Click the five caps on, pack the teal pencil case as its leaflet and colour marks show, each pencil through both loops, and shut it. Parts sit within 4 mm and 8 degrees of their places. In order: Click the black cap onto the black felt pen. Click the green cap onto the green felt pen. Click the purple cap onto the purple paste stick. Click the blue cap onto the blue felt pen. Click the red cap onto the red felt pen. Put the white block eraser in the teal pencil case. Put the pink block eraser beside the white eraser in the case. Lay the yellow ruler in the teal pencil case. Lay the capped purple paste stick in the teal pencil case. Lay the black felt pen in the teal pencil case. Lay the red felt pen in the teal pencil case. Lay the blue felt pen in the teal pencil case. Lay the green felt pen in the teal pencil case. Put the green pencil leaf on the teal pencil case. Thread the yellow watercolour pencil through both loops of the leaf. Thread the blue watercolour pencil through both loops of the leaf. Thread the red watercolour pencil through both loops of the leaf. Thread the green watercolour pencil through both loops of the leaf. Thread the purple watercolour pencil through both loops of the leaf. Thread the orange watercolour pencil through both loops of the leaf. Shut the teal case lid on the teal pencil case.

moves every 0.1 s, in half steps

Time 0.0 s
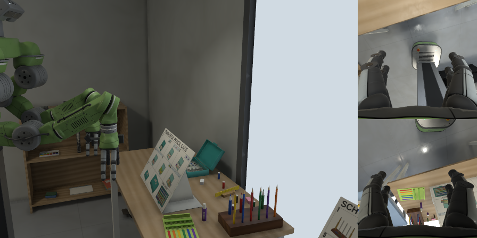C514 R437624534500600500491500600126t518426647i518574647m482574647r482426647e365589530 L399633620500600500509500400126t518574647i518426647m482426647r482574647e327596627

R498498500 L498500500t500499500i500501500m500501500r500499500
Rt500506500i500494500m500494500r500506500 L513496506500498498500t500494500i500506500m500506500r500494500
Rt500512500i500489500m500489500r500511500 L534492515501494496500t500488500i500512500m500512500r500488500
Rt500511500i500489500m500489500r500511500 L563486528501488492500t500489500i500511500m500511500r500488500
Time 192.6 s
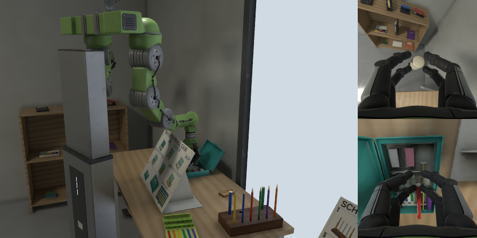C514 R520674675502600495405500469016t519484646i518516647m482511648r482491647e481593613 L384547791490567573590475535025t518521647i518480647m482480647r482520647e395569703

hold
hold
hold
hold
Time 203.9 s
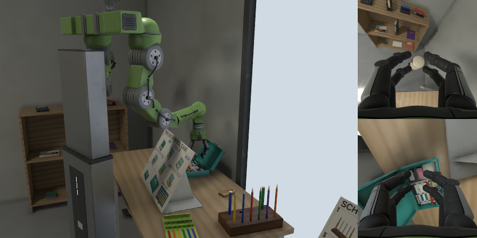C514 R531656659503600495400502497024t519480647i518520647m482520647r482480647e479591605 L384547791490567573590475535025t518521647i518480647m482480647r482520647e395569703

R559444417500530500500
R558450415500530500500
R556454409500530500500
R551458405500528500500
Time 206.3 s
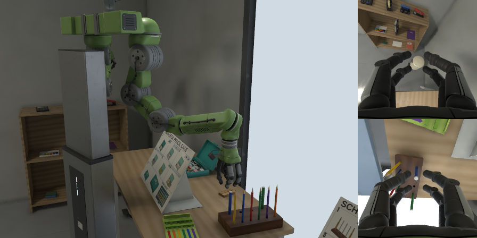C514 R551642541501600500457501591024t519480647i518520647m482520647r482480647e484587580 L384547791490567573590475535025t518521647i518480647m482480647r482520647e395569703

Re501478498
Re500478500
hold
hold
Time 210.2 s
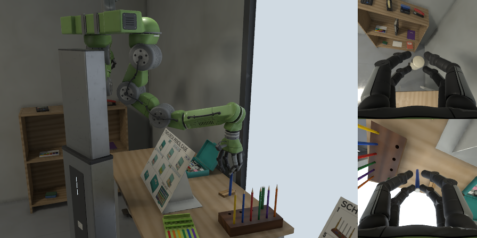C514 R556639569497600506432494573016t519484647i518516647m482512648r482488648e484583585 L384547791490567573590476535025t518521647i518480647m482480647r482520647e395569703

R511500609516470499500
R506498609516472499500
R501498611515474496500
R496496611515476496500
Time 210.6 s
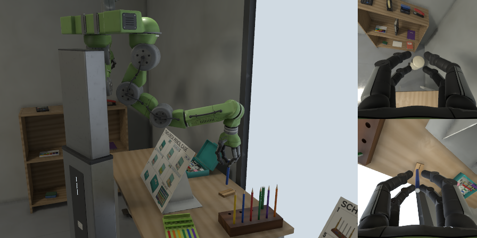C514 R557639592497599515419489558016t519484647i518516647m482512648r482488648e483584588 L384547791490567573590475535025t518521647i518480647m482480647r482520647e395569703

R493496609515476496500
R490494610515478496500
R484494610513478495500
R480494608511480494500
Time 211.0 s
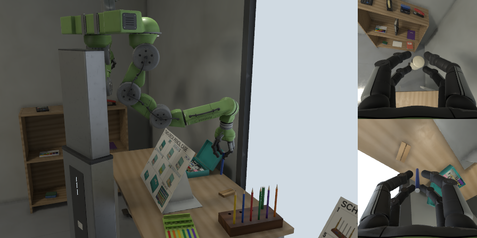C514 R555638615496597522411487543016t519484647i518516647m482512648r482488648e482586591 L384547791490567573590475535025t518521647i518480647m482480647r482520647e395569703

R476496608511480492500
R471496608510480494500
R468496606508480493500
R468498606505480494500
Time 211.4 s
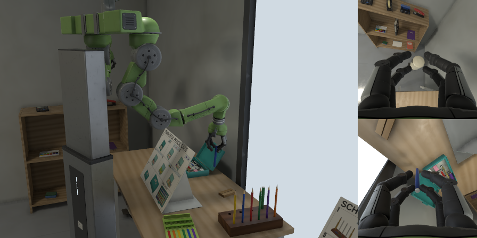C514 R549637637497597526405490529016t519484647i518516647m482512648r482488648e479587594 L384547791490567573590475535025t518521647i518480647m482480647r482520647e395569703

R465500607502480492500
R463500606500480491500
R460502605497478492500
R460502605494478493500
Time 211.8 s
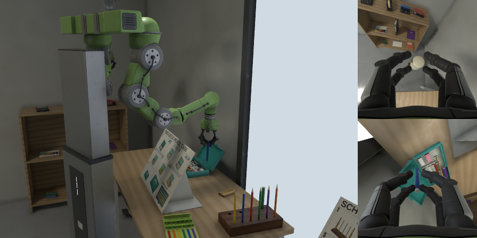C514 R541638659499597523401495514016t519484647i518516647m482512648r482488648e480589599 L384547791490567573590475535025t518521647i518480647m482480647r482520647e395569703

R458504604493478492500
R458506604492476494500
R456508603489474495500
R456508603487474494500
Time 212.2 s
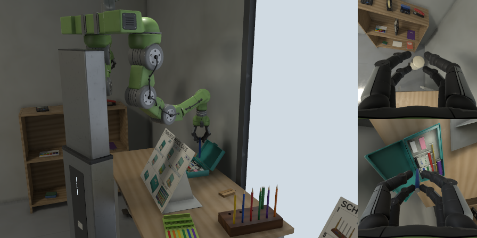C514 R532640680499599515400500497016t519484647i518516647m482512648r482488648e484587609 L384547791490567573590475535025t518521647i518480647m482480647r482520647e395569703

R454512602485474495500
R454512602482472496500
R456512599480472495500
R458512589482474496500
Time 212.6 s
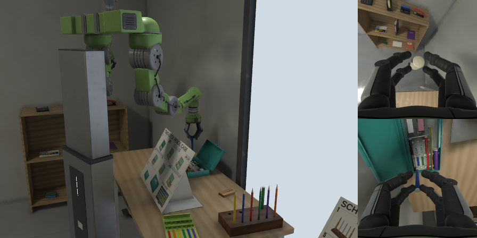C514 R523643701501600501402501478016t519484647i518516647m482512648r482488648e487581628 L384547791490567573590475535025t518521647i518480647m482480647r482520647e395569703

R468510567486480498500
R479506545491486500500
R491500520
R496498503500498500500
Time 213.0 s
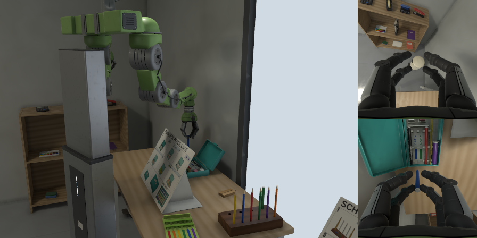C514 R519644709501600494405499470016t519484647i518516647m482512648r482488648e488575641 L384547792490567573590475535025t518521647i518480647m482480647r482520647e395569703

hold
hold
hold
hold
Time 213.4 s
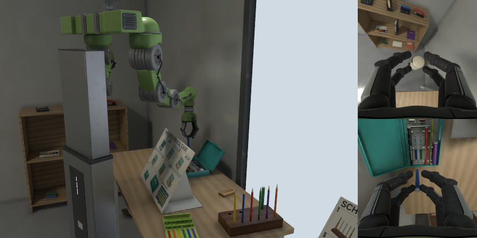C514 R519644709502600494405500470016t519484647i518516647m482512648r482488648e488575641 L384547791490567573590475535025t518521647i518480647m482480647r482520647e395569703

hold
hold
hold
hold
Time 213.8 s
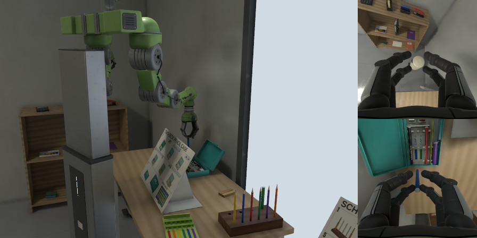C514 R519644709502600494405500470016t519484647i518516647m482512648r482488648e488575641 L384547791490567573590475535025t518521647i518480647m482480647r482520647e395569703

hold
hold
hold
hold
R508520488
